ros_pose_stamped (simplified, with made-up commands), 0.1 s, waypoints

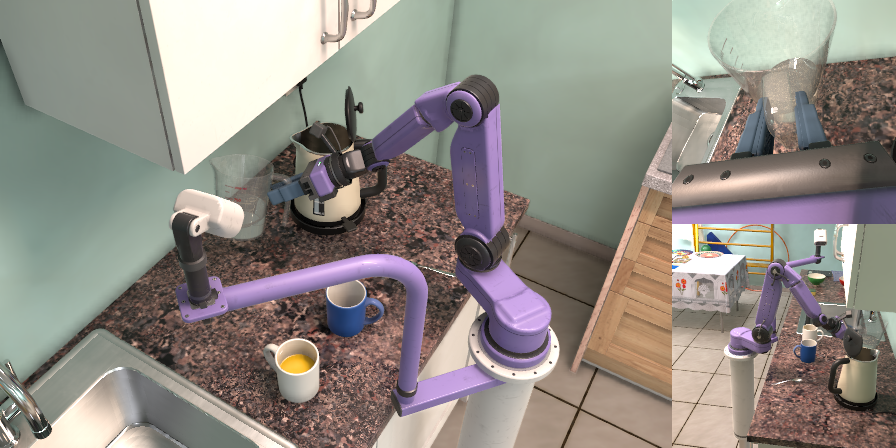R 405 332 1112, 31 84 -44, 84 -46 -30, 26. Camera -636 565 2039, 68 -23 -69, -33 -94 -1
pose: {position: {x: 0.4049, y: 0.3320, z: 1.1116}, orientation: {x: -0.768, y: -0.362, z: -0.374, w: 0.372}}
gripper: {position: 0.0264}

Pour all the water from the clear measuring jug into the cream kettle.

pose: {position: {x: 0.4170, y: 0.3067, z: 1.1416}, orientation: {x: -0.807, y: -0.217, z: -0.395, w: 0.380}}
gripper: {position: 0.0000}
